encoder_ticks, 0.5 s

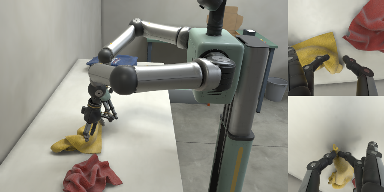R joints 97 31 -116 95 -59 3 0, 561 -138 882, 7 12 -99, -90 43 -2, 2, tips 0 -8 145, 23 88 141, 0 12 146, -23 78 145. L joints 92 26 -105 95 -71 -7 55, 572 102 903, 17 -3 -99, 24 97 1, 34, tips 0 27 145, 23 -102 130, 0 -25 147, -23 -103 129. Torso joints 758. Base. Camera 344 1246 1625, -1 -91 -41, -100 -1 5
3153,2396,730,3133,1372,2082,2047,2,0,-8,145,23,88,141,0,12,146,-23,78,145,3100,2339,857,3127,1240,1963,2669,34,0,27,145,23,-102,130,0,-25,147,-23,-103,129,758,0,0,2048

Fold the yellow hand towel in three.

3151,2410,720,3127,1381,2085,2008,0,0,18,129,23,89,140,0,-26,122,-23,78,145,3091,2323,862,3123,1234,1949,2723,34,0,27,145,23,-103,129,0,-25,147,-23,-103,129,758,0,0,2048
